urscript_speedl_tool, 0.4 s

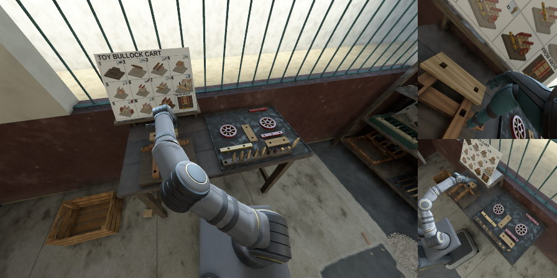R -186 529 506, 2 100 -5, -6 5 100, 77, tips 13 -6 105, 18 84 106, 3 84 105. Base. Camera 1447, 0 76 65, 100 0 0

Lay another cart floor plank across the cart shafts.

speedl(in_tool([-0.224, 0.004, 0.032, 0.15, -0.03, 0.65]), a=5)
rq_move(11)
set_thumb([0.000, 0.000, 0.000])
set_index([0.000, 0.000, 0.000])
set_middle([0.000, 0.000, 0.000])
set_base([0.000, 0.000, 0.000])
